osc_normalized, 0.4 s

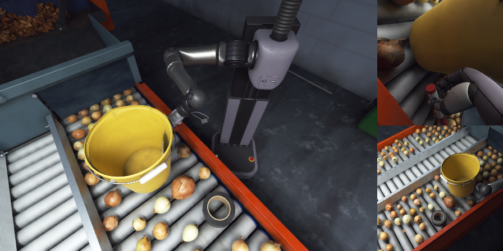R 353 -413 1007, -34 -26 -90, 69 -72 -5, 11, tips 12 26 104, 18 49 106, 3 50 106, -9 41 101. Camera 802 -263 1620, -60 -10 -79, -13 99 -3

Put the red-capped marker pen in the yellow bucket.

[0.004, 0.002, 0.004, 0.000, 0.000, 0.000, 1.00, 0.000, 0.000, 0.000, 0.000, 0.000, 0.000, 0.000, 0.000, 0.000, 0.000, 0.000, 0.000]
